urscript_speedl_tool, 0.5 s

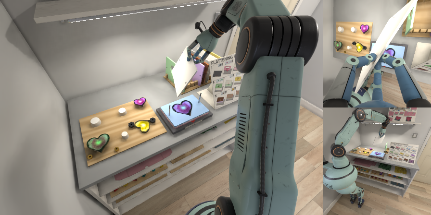R 141 362 663, -47 87 16, 88 47 8, 0, tips 0 -10 146, 4 5 145, -6 5 144. Base. Head -27 46. Camera 1561, 0 72 69, 100 0 0

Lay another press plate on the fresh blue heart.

speedl(in_tool([-0.064, 0.042, 0.053, 0.42, 0.34, 0.45]), a=5)
rq_move(206)
set_thumb([0.000, 0.000, 0.000])
set_index([0.000, 0.000, 0.000])
set_middle([0.000, 0.000, 0.000])
set_base([-0.001, 0.001, 0.000])
set_head([0.00, 0.00])
